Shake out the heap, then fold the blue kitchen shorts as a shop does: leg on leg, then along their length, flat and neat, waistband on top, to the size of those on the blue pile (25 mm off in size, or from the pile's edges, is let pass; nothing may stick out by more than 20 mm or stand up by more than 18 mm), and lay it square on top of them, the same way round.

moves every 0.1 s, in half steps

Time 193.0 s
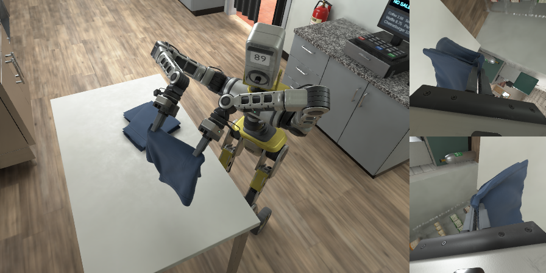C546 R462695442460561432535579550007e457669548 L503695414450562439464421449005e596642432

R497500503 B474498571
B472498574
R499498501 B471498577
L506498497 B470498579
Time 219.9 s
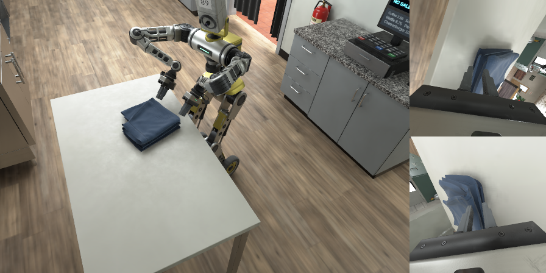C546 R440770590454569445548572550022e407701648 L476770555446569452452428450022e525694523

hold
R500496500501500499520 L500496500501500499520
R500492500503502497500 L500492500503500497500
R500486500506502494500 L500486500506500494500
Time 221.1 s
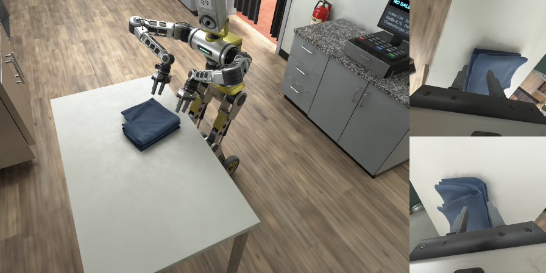C546 R436761588468588465562548562042e407689656 L475761550465588469436453439042e538680521

R476490487521498482500 L482490476517498480500e511482503
R476490487521498482500 L482492473517498480500e504486504
R476492487520498483500 L482492473517500480500
R479496487520498483500 L485494476519500479500
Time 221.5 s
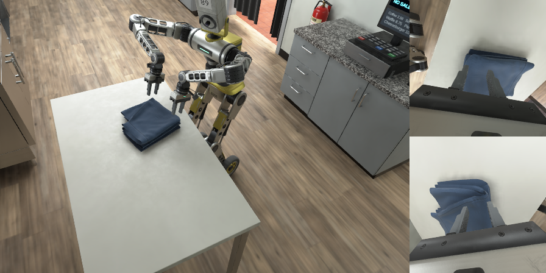C546 R431759585481596479566529570042e407686657 L470759545479596481431471433042e540678522

R480498488520498483500 L488498479517500478500
R486504491519496485500e503500483 L489504483516500482500
R489512494516496485500e503504480 L489512486514500486500
R489520494514496486500 L493522487514500486500
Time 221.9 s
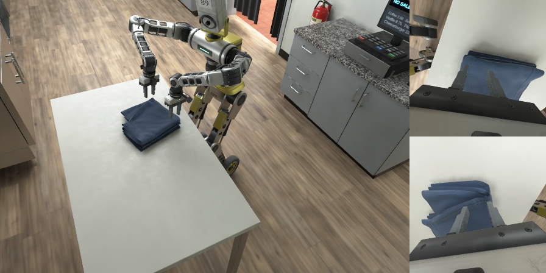C546 R428761583493599492567511574042e408687654 L468761541492599493429489431042e537681522

R490528496516496487500 L494528489511500486500
R496530499513498490500 L496528493509500489500
R499528501507498493500 L499528499507500493500
R499526501 L500526500504500496500
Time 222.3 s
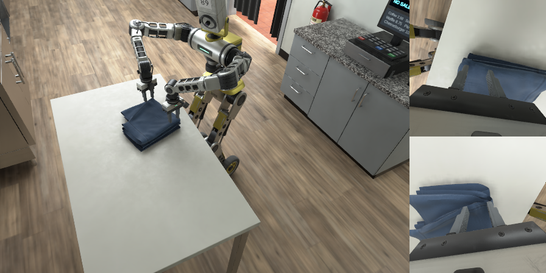C546 R427766583500600500565500576042e408691650 L467766540500600499428499430042e533686521

R500524500 L501526499
R500522500 L501522499
R500518500 L500518500
R500514500 L500514500
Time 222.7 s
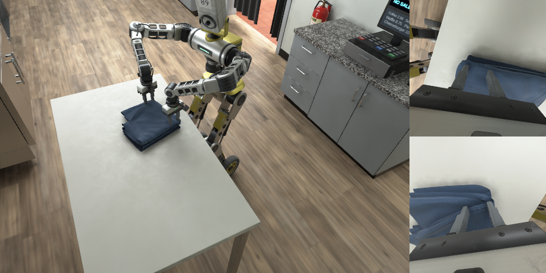C546 R427771583500600500565500576042e408693649 L467771540500600500428500430042e531688521

R500510500 L500512500
hold
hold
hold
R499504499 L500504500
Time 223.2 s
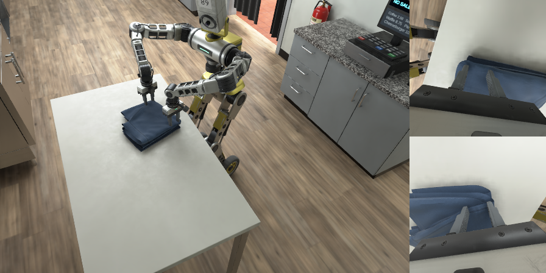C546 R427772583500600500565500576042e408694649 L467772540500600500428500430042e531689521

R499506499 L500506500
R500506500 L500508500
R500506500 L500508500
hold
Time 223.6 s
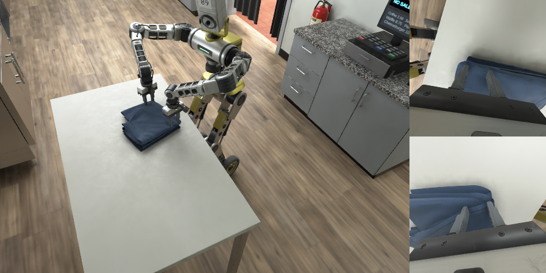C546 R427773583500600499565500576042e408695649 L468773540500600500428500430042e531690521

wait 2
R500504500 L500504500
hold
R500504500 L500506500
R500504500
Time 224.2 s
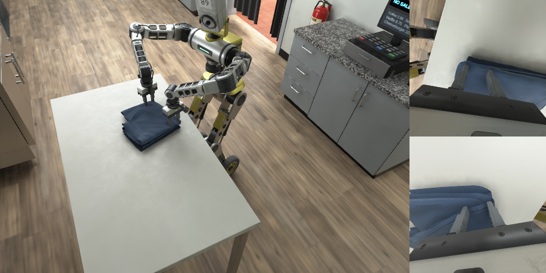C546 R427774583500600499565501576042e408695649 L468774540500600500428500430042e531690521

R500506500 L500508500
hold
hold
R500500500 L499502499
R500496500 L500498500
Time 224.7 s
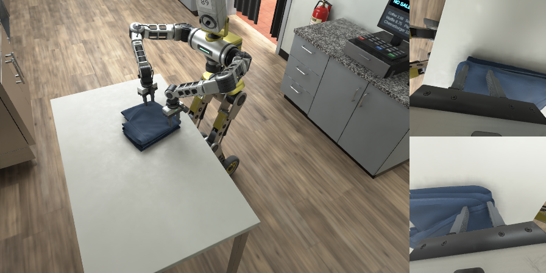C546 R427774583500600499565501576042e408695649 L467773540500600500428500430042e531690521

R500488500 L500490500
R500480500 L500482500
R500474500 L500474500
R500470500 L500470500
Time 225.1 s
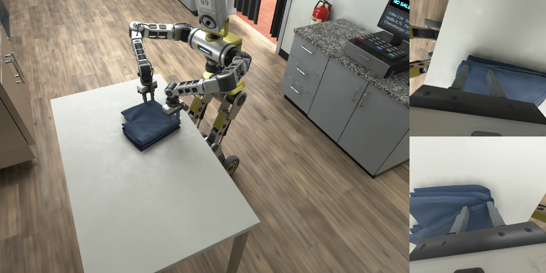C546 R427770583500600499565500576042e408693649 L467770540500600500428500430042e532688521

R500470500 L500470500
R499474499 L499472499
R497478497 L497476497499500501500
R494480491496502501500 L494480494499500504500e506484503
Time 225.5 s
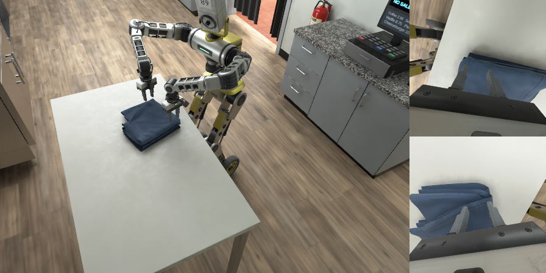C546 R427764583500600500565500576042e408691650 L467764539500600500428500430042e533685521

R488480476491502503500 L483482483499500507500
R479482462491502503500e506490486 L471482473497500508500
R471484447491502503500 L459484461496500510500
R465486439491502503500 L455486454494500508500
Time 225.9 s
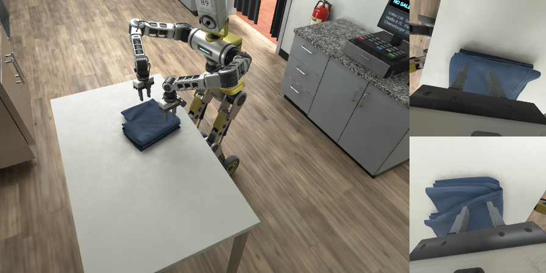C546 R422760575498600493566506574042e409689648 L461760534494600497428494431042e533684522

R464488435489502503500 L452488451494500508500
R463490433489502503500 L450492451496500510500
R467494437490502504500 L452494454496500510500
R471500442490502504500 L458498457497502508500
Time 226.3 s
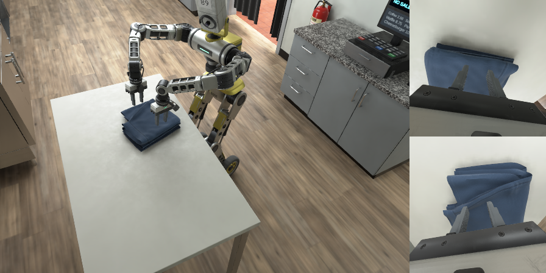C546 R415758561496599486567513573042e412691639 L451758523487599494429487431042e528687523

R474500445489502503500 L461500460497502508500
R474500447490502501500 L461500460496500510500
R474502447490502501500 L462502461494500508500
R477504447490502504500 L462504461496500507500
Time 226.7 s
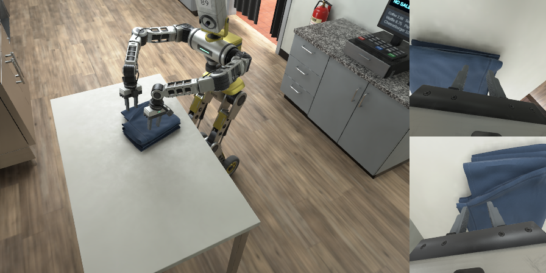C546 R409758549494598479568519570042e415694632 L442758514481598492430480432042e523690524

R478506449490502504500 L461506463497500508500
R479506450490502501500 L464506466496500510500
R482508459491502503500 L471508470496500507500
R486506466491500503500 L475506474497502506500
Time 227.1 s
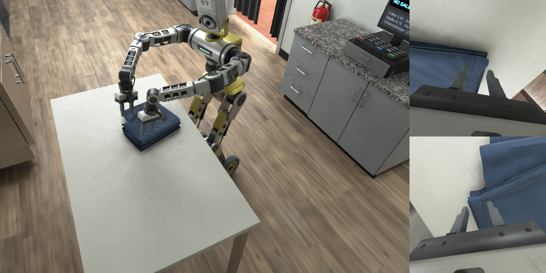C546 R404759538492596472569525568042e419698624 L434759507475596489431475432042e518695527

R490504476 L482504481
R493502484497502500500 L489504489497500503500
R497502491499502501500 L494504494
hold
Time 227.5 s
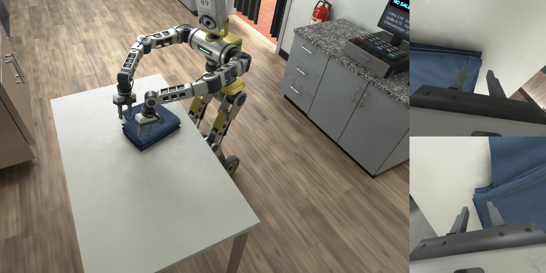C546 R403760534492595470569527567042e421700621 L432760504473596488431472433042e515697528

hold
hold
R499502499500500500471 L499500499500500500471
R497504497 L499504496
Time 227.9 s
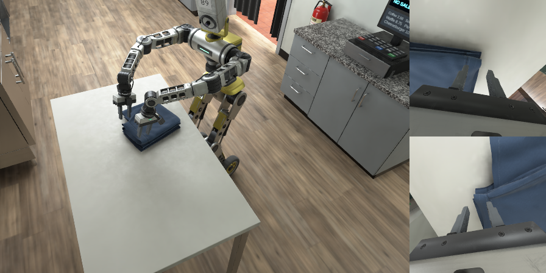C546 R402760534491595470569528567024e422700621 L431760503473596488431472433042e515697528

R497510497 L499510496
R494512497 L499512493
R493516496 L497516491
R493518496 L496520493
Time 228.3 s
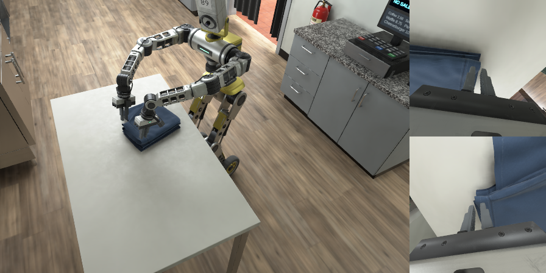C546 R401763533491595470569528567013e423702620 L431763502473596488431472433013e514699529

R496522499 L497522494
R499524499 L499522499
R499524499 L500524500
R500526500 L500526500
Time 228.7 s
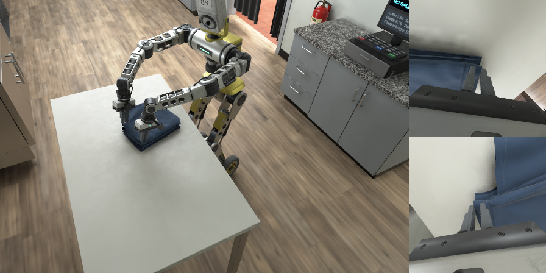C546 R401769533491595470569528567013e424705619 L431769501473596488431472433013e513702530

R500526500 L500526500
R500524500 L500524500
R500518500 L501518499
R500514500 L501512499
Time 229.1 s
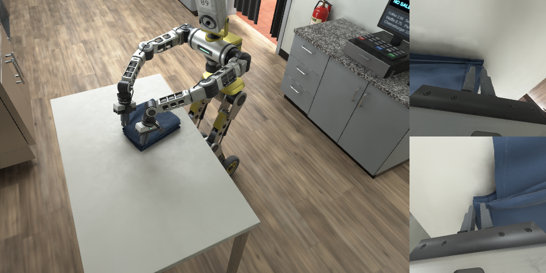C546 R401773533491595470569528567013e424708618 L431773501473596488431472433013e512705530

L500508500
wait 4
R499506501 L500506500
hold
hold
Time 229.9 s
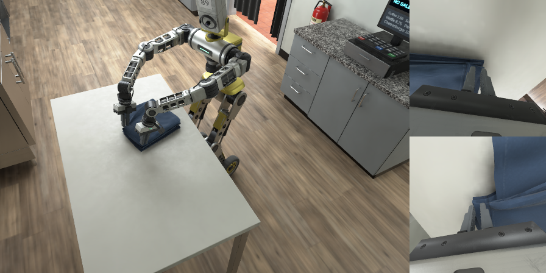C546 R401773533491595470569528567013e424708618 L431773501473596488431472433013e512705530

hold
R497500500500500500540 L500502500501500499540
R497496500500500500540 L500496500501500499540
R500488500500500500530 L501490501500500500534
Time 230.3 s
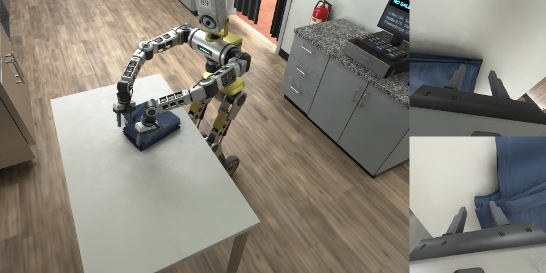C546 R400772533491595469569528567053e424708618 L430772501473596488431472433052e512705530

R504486501 L503488503
R503478503 L501478501
R501472501 L501470501
R501470501 L501472501
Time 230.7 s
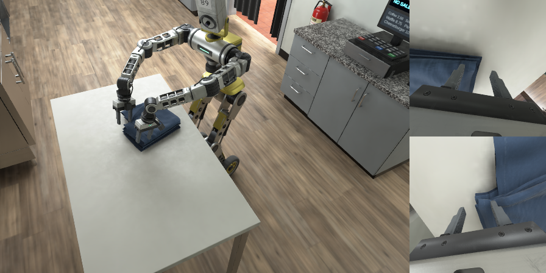C546 R401767533491595469569528567057e423705619 L431767502473596488431472433058e513702529

R503474503501498499500 L503476503501500499500
R506480509506494497500 L507480507501500496500e500482500
R508484514509488497500 L514484514504500493500e503476500
R515488527511484497500 L524486524504500490500e509478494
